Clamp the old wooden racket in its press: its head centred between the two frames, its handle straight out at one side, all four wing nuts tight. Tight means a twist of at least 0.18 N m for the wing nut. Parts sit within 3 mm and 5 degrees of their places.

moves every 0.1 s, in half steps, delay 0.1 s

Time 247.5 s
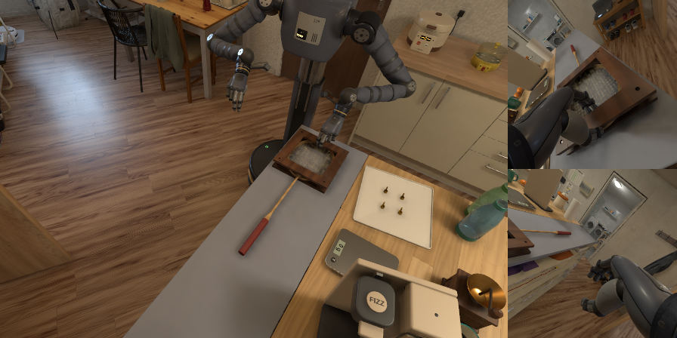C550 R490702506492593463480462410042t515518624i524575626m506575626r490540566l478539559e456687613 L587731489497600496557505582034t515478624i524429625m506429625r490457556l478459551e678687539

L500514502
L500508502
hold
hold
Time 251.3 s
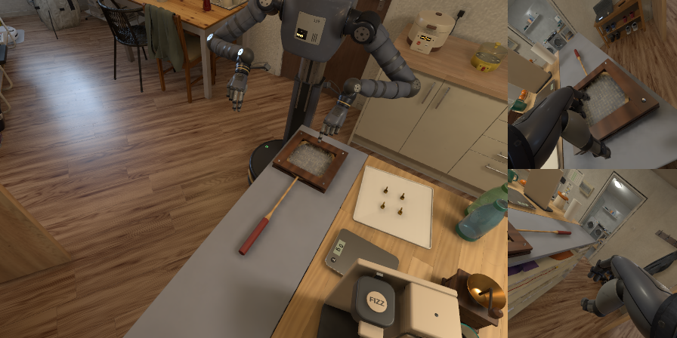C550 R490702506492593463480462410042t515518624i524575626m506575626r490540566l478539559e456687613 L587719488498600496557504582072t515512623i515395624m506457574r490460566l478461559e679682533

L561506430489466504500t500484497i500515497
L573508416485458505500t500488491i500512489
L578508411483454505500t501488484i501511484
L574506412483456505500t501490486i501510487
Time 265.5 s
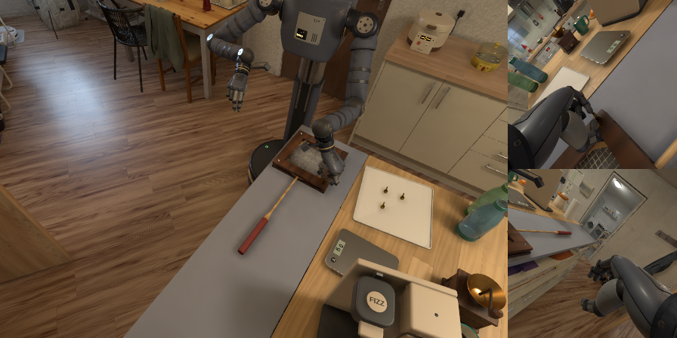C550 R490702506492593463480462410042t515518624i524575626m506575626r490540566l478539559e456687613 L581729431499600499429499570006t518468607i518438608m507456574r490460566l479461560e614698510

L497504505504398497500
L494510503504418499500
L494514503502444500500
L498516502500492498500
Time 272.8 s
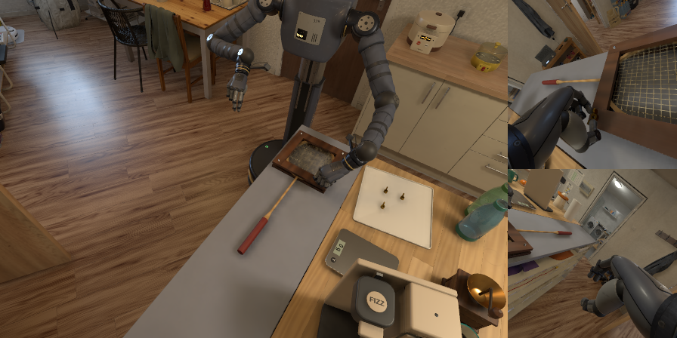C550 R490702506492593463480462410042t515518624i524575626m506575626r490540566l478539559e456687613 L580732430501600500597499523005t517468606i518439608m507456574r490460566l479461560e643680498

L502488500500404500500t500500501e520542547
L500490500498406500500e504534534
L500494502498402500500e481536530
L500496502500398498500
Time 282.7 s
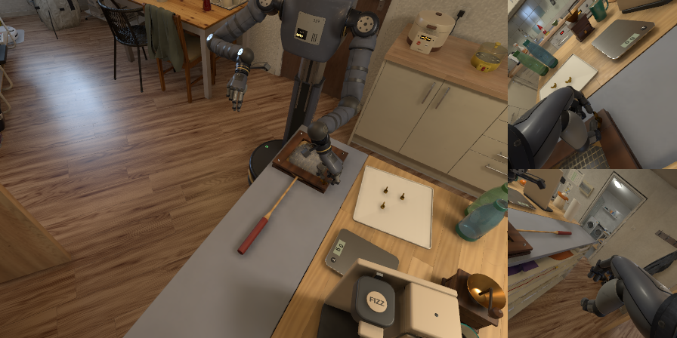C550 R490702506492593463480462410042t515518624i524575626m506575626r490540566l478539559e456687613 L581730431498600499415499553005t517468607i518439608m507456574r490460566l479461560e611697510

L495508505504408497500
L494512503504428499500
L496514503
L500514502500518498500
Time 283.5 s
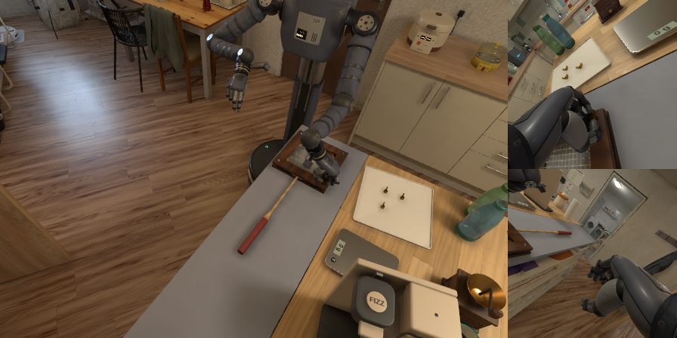C550 R490702507492593463480462410042t515518624i524575626m506575626r490540566l478539559e456687613 L580733431500600500410500543006t518468607i518439608m507456574r490460566l479461560e601692507

L504504499502618500500
L504502499500618500500t498499500
L502502500498618500500
L502502500500618502500
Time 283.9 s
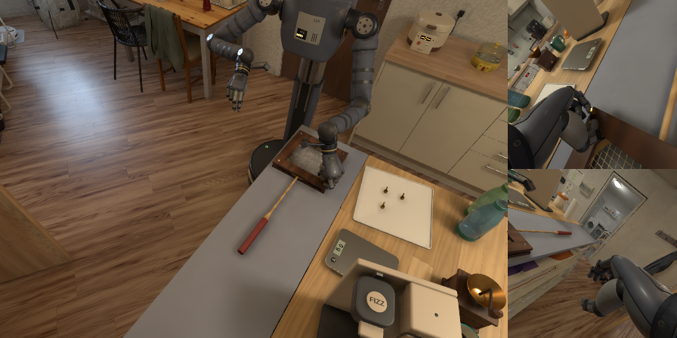C550 R490702506492593463480462410042t515518624i524575626m506575626r490540566l478539559e456687613 L581734431501600501477500597005t518468607i518439608m507456574r490460566l479461560e625700514

L502500498500614502500
L502498498500608502500
L502498498500600502500
L499498496500596502500
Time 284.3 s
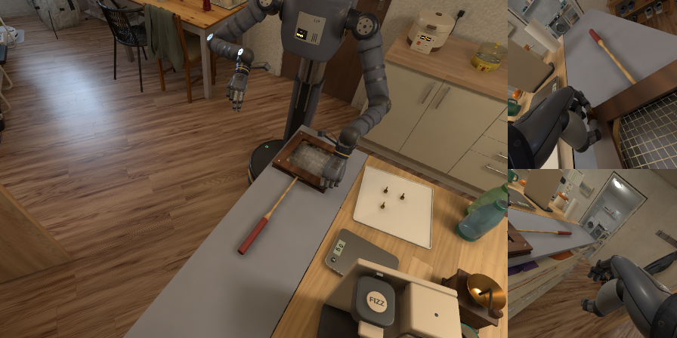C550 R490702506492593463480462410042t515518624i524575626m506575626r490540566l478539559e456687613 L581734430502600501557498582005t518467607i518438608m507456574r490460566l479461560e644694511

L498498498501596504500e506450454
L500498498501594504500e487450447
L500498498500594502500t499500499
L498498498500588502500
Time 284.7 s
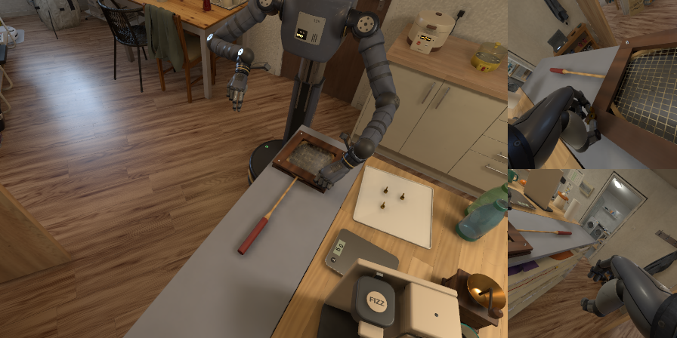C550 R490702506492593463480462410042t515518624i524575626m506575626r490540566l478539559e456687613 L580734430501600500597499525005t517467607i518438608m507456574r490460566l479461560e646683502

L498498500500572502500
L498496500
L500492500500484500500
L502490500500444500500i500501499
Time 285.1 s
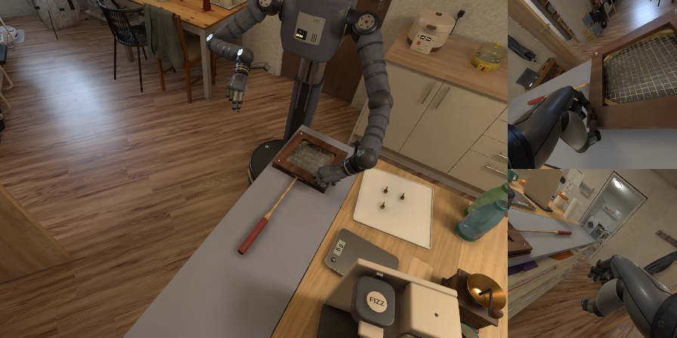C550 R489702506492593463480462410042t515518624i524575626m506575626r490540566l478539559e456687613 L580734430501600500599499487006t517468606i518438608m507456574r490460566l479461560e634678494

L504488501500422500500
L504488501500414500500t501500500
L500488502498414502500t501500501i500500501
L498488502498414502500
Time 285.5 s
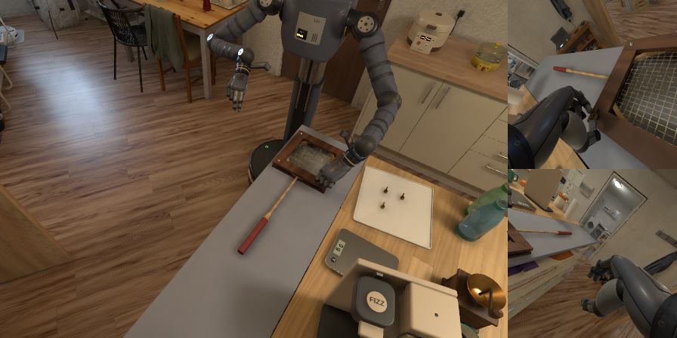C550 R490702506492593463480462410042t515518624i524575626m506575626r490540566l478539559e456687613 L581731430501600500590499544005t517468606i518439607m507456574r490460566l479461560e647682501

L500490502500412500500
L500494502500408500500
L500498502500404500500
L500500502500396500500
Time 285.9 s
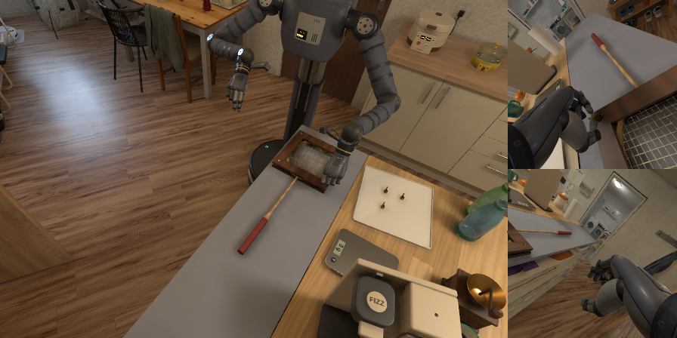C550 R490702506492593463480462410042t515518624i524575626m506575626r490540566l478539559e456687613 L581730430500600500541500591005t517468607i518439608m507456574r490460566l479461560e650687507

L500502502500386500500
L498502502502382498500
L498500502502382498500
L498500502502382498500e379492479
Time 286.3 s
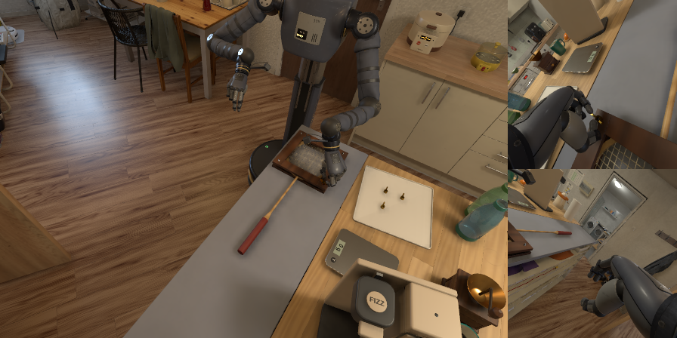C550 R490702506492593463480462410042t515518624i524575626m506575626r490540566l478539559e456687613 L581729431499600500458500591005t517468607i518439608m507456574r490460566l479461560e633695509

L497502505502384498500
L497502505502388498500
L495506505504396497500
L495510505504416499500
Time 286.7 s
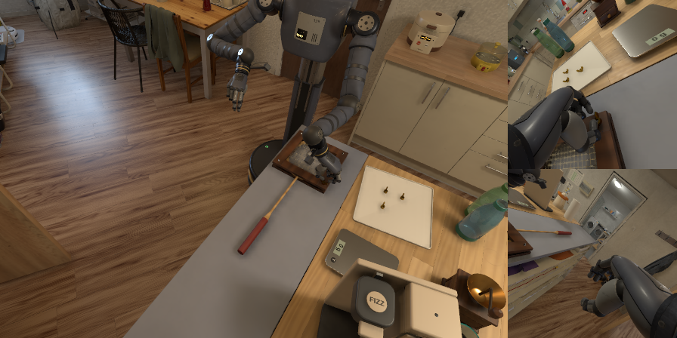C550 R490702506492593463480462410042t515518624i524575626m506575626r490540566l478539559e456687613 L581730431499600499404499527005t517468607i518439608m507456574r490460566l479461560e607691504

L497514505502438500500
L498512502502464498500
hold
L500500502
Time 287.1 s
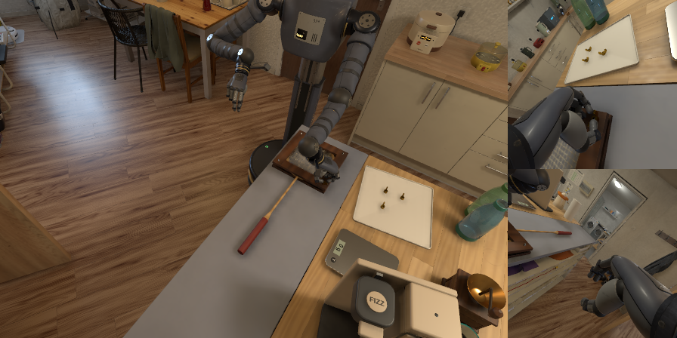C550 R490702506492593463480462410042t515518624i524575626m506575626r490540566l478539559e456687613 L580732431500600500401500487005t517468607i518439608m507456574r490460566l479461560e593680499

hold
hold
L500504500500522500500
L500510500500550500500
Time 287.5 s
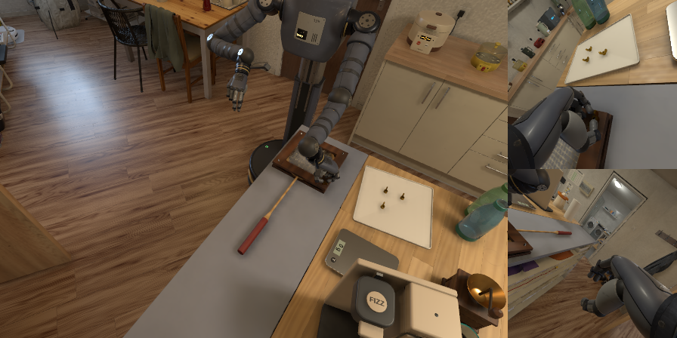C550 R490702506492593463480462410042t515518624i524575626m506575626r490540566l478539559e456687613 L580732431500600500401500490005t517468607i518439608m507456574r490460566l479461560e593680499

L504510499500576502500e573566532
L506504499500598502500e601564533
L504502499500612500500i500500499
L504502499500616500500
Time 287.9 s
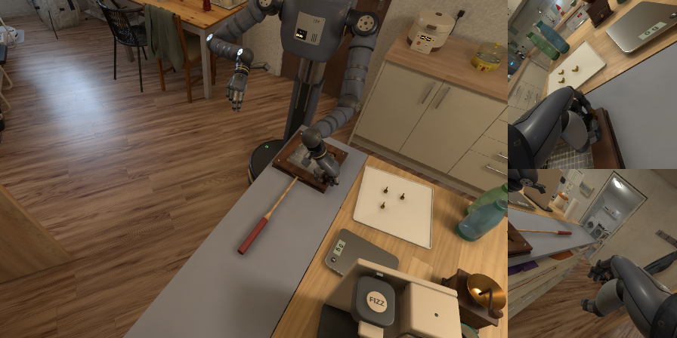C550 R490702506492593463480462410042t515518624i524575626m506575626r490540566l478539559e456687613 L580734431500600500414500551006t518468607i518439608m507456574r490460566l479461560e608692505

L504502499500616500500t499499499e624514523
L504502497500616500500
L504500497500618502500
L502500498500618502500
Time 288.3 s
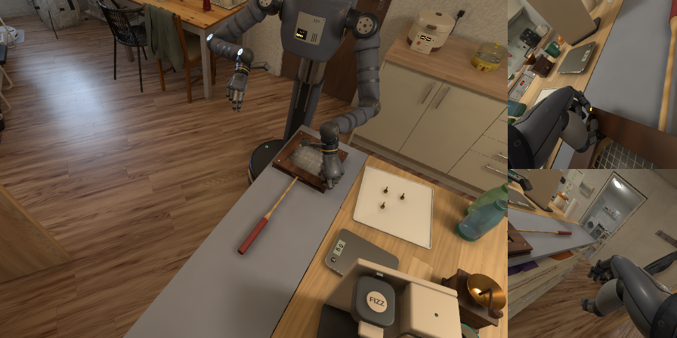C550 R490702506492593463480462410042t515518624i524575626m506575626r490540566l478539559e456687613 L581734431501600501486500599005t518468606i518438607m507456574r490460566l479461560e633696510

L502500498500608502500t498500500
L501498496501596504500
L499498496501588504500i500501500
L499498496501586504500e515454467
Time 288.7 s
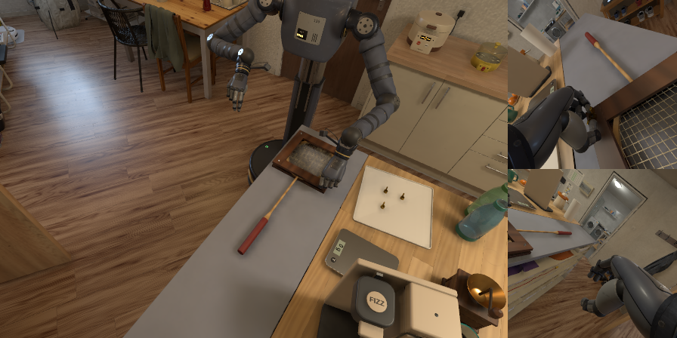C550 R490702506492593463480462410042t515518624i524575626m506575626r490540566l478539559e456687613 L581734430501600501561499579006t517468606i518438608m507456574r490460566l479461560e650688507

L501498496500584502500
L501498496500584502500i500501500
L500498498500586502500
L498498498500584502500t500500501i500502500
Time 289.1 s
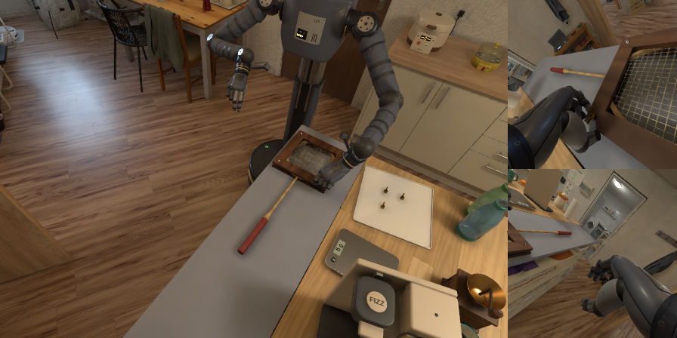C550 R490702506492593463480462410042t515518624i524575626m506575626r490540566l478539559e456687613 L580734430501600500597499526006t517468606i518437608m507456574r490460566l479461560e648680500

L498498498500570502500
L498496500500544502500
L500494500500494500500t500499500
L502492500500450498500
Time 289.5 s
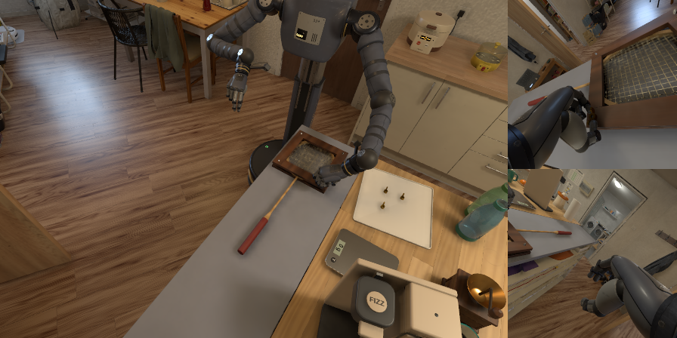C550 R490702506492593463480463410042t515518624i524575626m506575626r490540566l478539559e456687613 L580734430500600500599500485006t517469607i518438608m507456574r490460566l479461560e635676493

L504488501500424500500
L502486502500412500500i500500499e562526544
L500488502500408500500e534548553
L498488500498404502500i500499500e498566557
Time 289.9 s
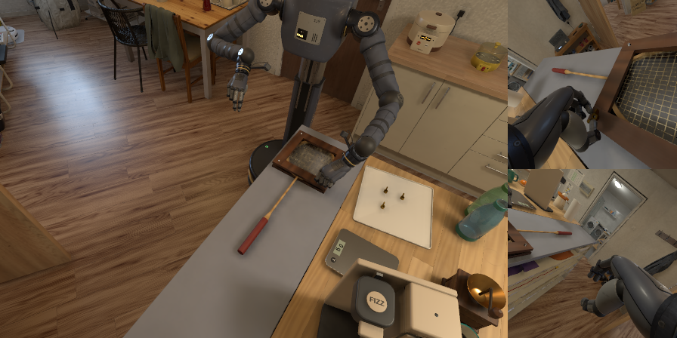C550 R490702506492593463480462410042t515518624i524575626m506575626r490540566l478539559e456687613 L581732430501600500591499542005t517467607i518439608m507456574r490460566l479461560e648680500

L500490500498400500500e480562550
L502494502500400500500e465550534
L502498502500398500500
L502500502502390498500
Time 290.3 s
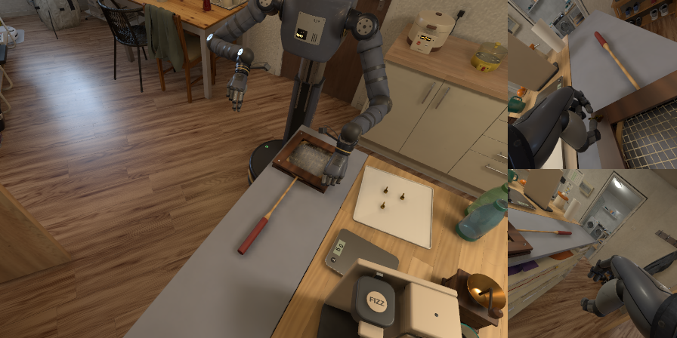C550 R490702507492593463480462410042t515518624i524575626m506575626r490540566l478539559e456687613 L581730430499600500537500593005t517467607i518438608m507456574r490460566l479461560e645693511

L500502502502384498500
L496502503500382498500
L497500505500384498500
L497500505502384498500e387472469
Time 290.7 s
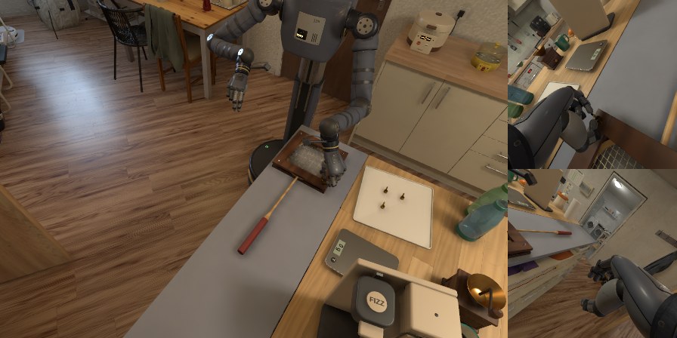C550 R490702506492593463480462410042t515518624i524575626m506575626r490540566l478539559e456687613 L581730431498600499452500588005t517467607i518438608m507456574r490460566l479461560e625700513

L496502503504384497500
L496502503504390497500
L493506505504402497500
L494510503502422498500
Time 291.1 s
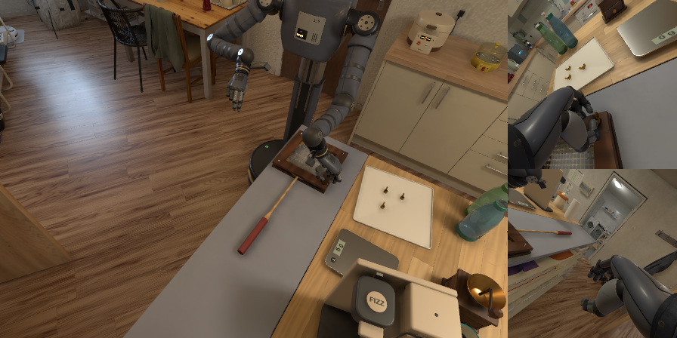C550 R490702506492593463480462410042t515518624i524575626m506575626r490540566l478539559e456687613 L581730431499600499402499521005t517467607i518438608m507456574r490460566l479461560e601692506

L496514503502452498500
L499516504502502500500
L502512502500550500500e541552525
L504508501500584500500e572576542
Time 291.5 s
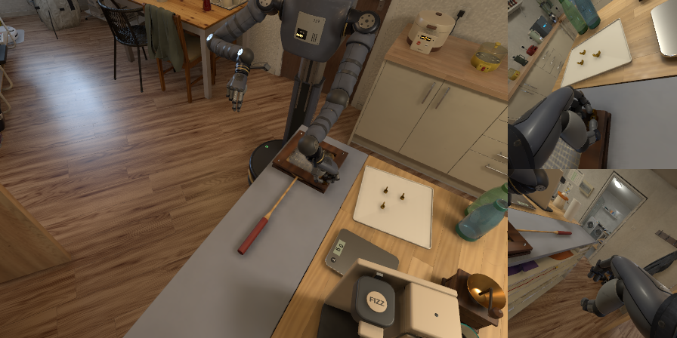C550 R490702506492593463480463410042t515518624i524575626m506575626r490540566l478539559e456687613 L580734431500600500400500503005t517467607i518438608m507456574r490460566l479461560e593683502

L504504501500604500500e588574548
L504504499500614500500t500500499
L504502499500618500500
L504502499500618500500
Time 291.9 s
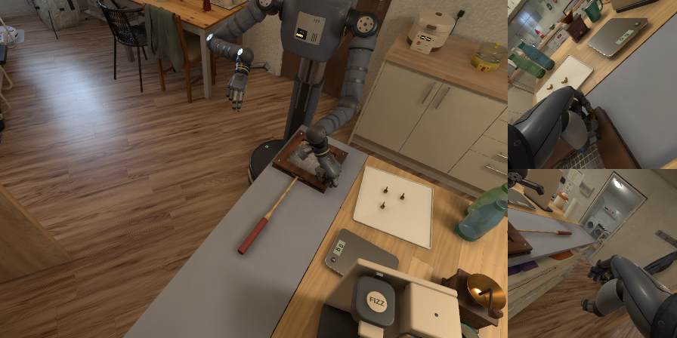C550 R490702506492593463480462410042t515518624i524575626m506575626r490540566l478539559e456687613 L581734431500600500432500573006t518468606i518438608m507456574r490460566l479461560e611698511

L502502500500618500500
L502500500500618500500e616480500
L502500498500616502500t498499500
L502500498500610502500i500501500
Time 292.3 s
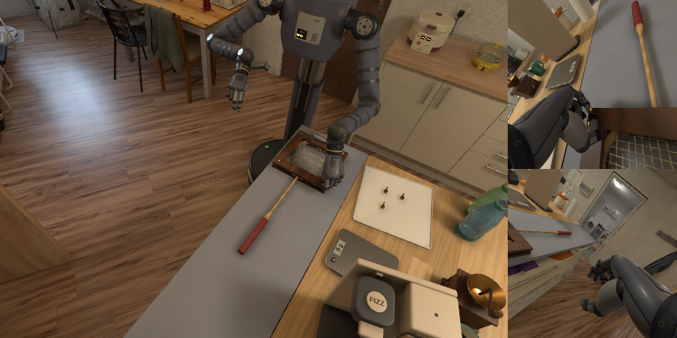C550 R490702506492593463480462410042t515518624i524575626m506575626r490540566l478539559e456687613 L581734431501600500514499599006t519468606i518438608m507456574r490460566l479461560e635699514

L500498498500602502500
L499498496500598502500
L499498496501596504500
L500498498501594504500i500501499
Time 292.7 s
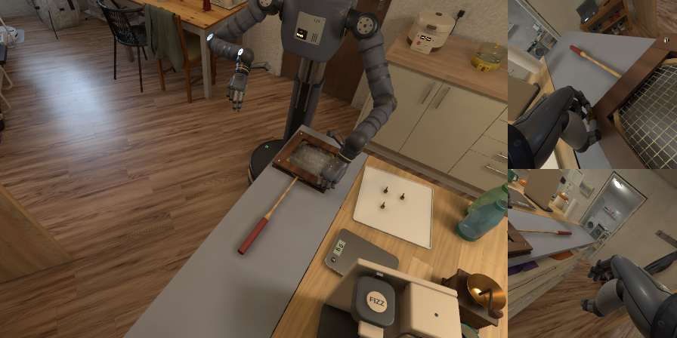C550 R490702506492593463480462410042t515518624i524575626m506575626r490540566l478539559e456687613 L580735430502600500579498561005t518467606i518438608m507456574r490460566l479461560e647689508

L500498498500596502500t499500501
L498498498500594502500
L498498498500576502500i500502499
L498498500500554502500
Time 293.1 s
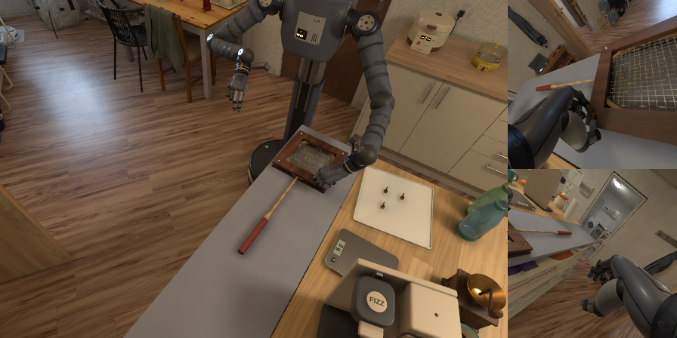C550 R490702506492593463480462410042t515518624i524575626m506575626r490540566l478539559e456687613 L580735430501600500600499496006t517468607i518438608m507456574r490460566l479461560e638681497

L498498502500528500500
hold
L500498500
hold
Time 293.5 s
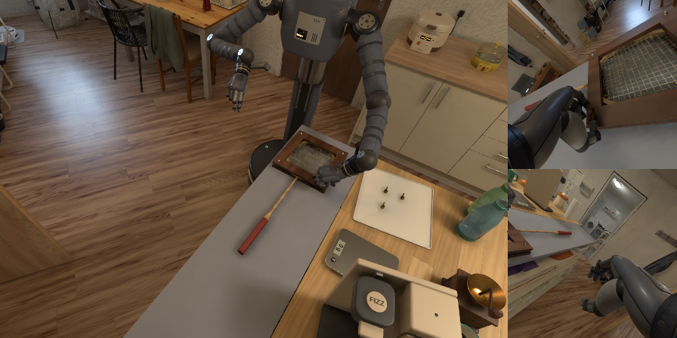C550 R490702506492593463480462410042t515518624i524575626m506575626r490540566l478539559e456687613 L580734430500600500598500478006t517468607i518438608m507456574r490460566l479461560e631677493

L500498500500496500500t500505501i500497500
L500496500500482500500t500506501i500496500
L502494500500464500500t500505500
L502488502500450502500t500501499
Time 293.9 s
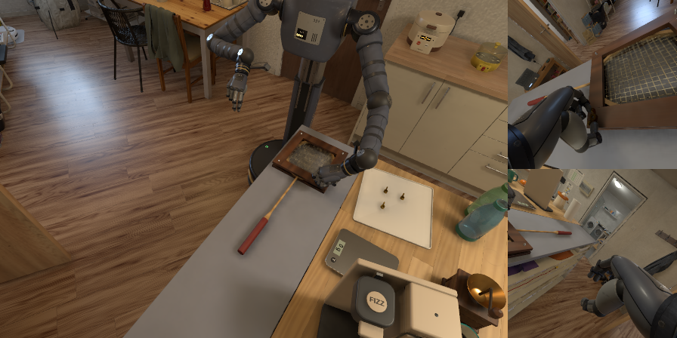C550 R490702506492593463480462410042t515518624i524575626m506575626r490540566l478539559e456687613 L580734430501600500599499488012t517473608i518435608m507456574r490460566l479461560e633678494

L502480502500442502500
L502470500500440500500t500499499
L512464500498440500500
L542466499492440503500
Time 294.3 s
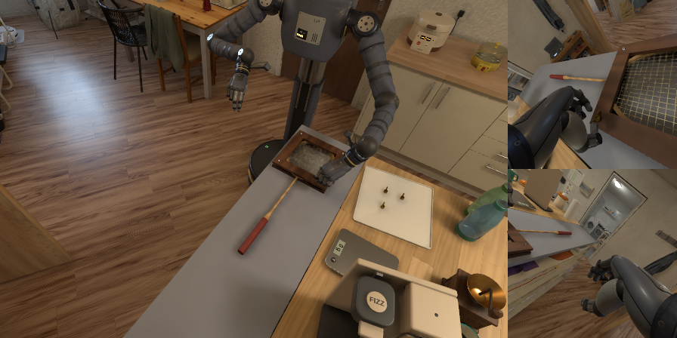C550 R490702506492593463480462410042t515518624i524575626m506575626r490540566l478539559e456687613 L581729430500600500595500531012t517473607i518434608m507456574r490460566l479461560e644682500

L572474495489440506500
L585484497483442509500e577506560
L587492497479442510500e568510565
L585496497479444510500e556512565
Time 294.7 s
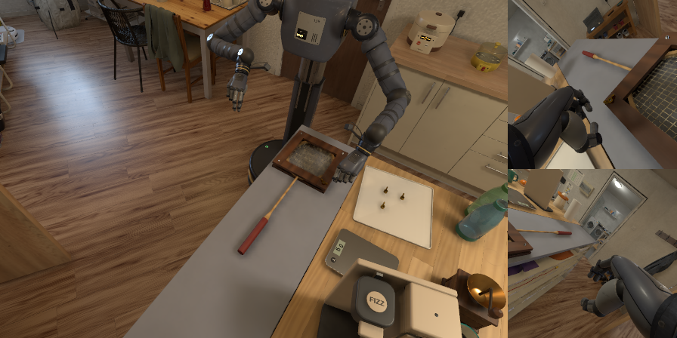C550 R490702506492593463480462410042t515518624i524575626m506575626r490540566l478539559e456687613 L596724429497599489571510569012t517473607i518434608m507456574r490460566l479461560e661683511

L581498496481446507500e537518563
L568500496487454506500e517524552
L562500495491458508500
L570502494493452507500
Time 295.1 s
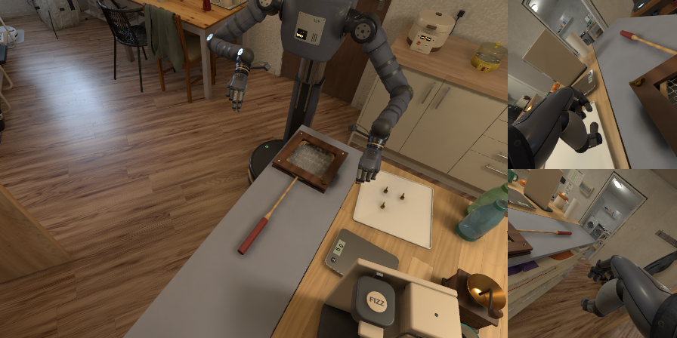C550 R490702506492593463480462410042t515518624i524575626m506575626r490540566l478539559e456687613 L613723427498597475540524589012t517473607i518434608m507456574r490460566l479461560e670687524

L578504494497448507500
L574504495503450508500
L568504494507454507500
L567504490511454506500
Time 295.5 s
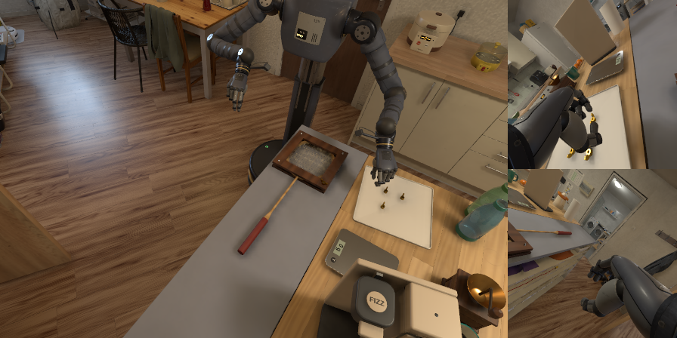C550 R490702506492593463480462410042t515518624i524575626m506575626r490540566l478539559e456687613 L630723426501597474503526597012t517473607i518434608m507456574r490460566l479461560e668693532

L571504490516452507500
L579506490520448509500
L585506489522444508500
L585508489522444508500
